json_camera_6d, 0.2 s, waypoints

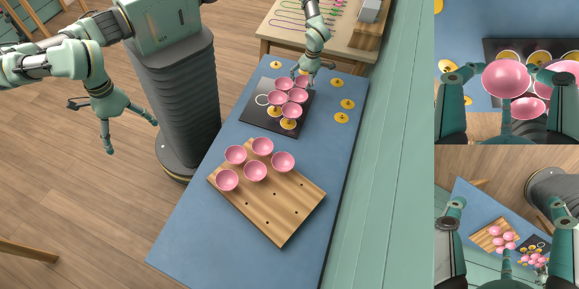R -262 -50 728, 8 54 84, 36 -80 48, 142, tips 0 -82 147, 71 41 147, -71 41 147. L 396 -286 1154, 8 52 85, 7 85 -53, 75, tips 0 44 146, 40 -23 146, -40 -23 146. Base. Camera 952, -8 -54 -84
{"right": {"position": [-0.262, -0.050, 0.728], "rotation": [-0.931, -0.262, 0.252, 0.356, -0.803, 0.479], "gripper": 0.142, "thumb": [0.000, -0.082, 0.147], "index": [0.071, 0.041, 0.147], "middle": [-0.071, 0.041, 0.147]}, "left": {"position": [0.396, -0.286, 1.154], "rotation": [0.994, -0.102, -0.027, 0.072, 0.845, -0.529], "gripper": 0.075, "thumb": [0.000, 0.044, 0.146], "index": [0.040, -0.023, 0.146], "middle": [-0.040, -0.023, 0.146]}, "base": [0.000, 0.000, 0.000]}

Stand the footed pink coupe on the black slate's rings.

{"right": {"position": [-0.262, -0.049, 0.728], "rotation": [-0.931, -0.264, 0.251, 0.357, -0.801, 0.481], "gripper": 0.142, "thumb": [0.000, -0.082, 0.147], "index": [0.071, 0.041, 0.147], "middle": [-0.071, 0.041, 0.147]}, "left": {"position": [0.397, -0.286, 1.155], "rotation": [0.994, -0.102, -0.026, 0.072, 0.846, -0.528], "gripper": 0.061, "thumb": [0.000, 0.038, 0.146], "index": [0.032, -0.018, 0.145], "middle": [-0.031, -0.018, 0.145]}, "base": [0.000, 0.000, 0.000]}
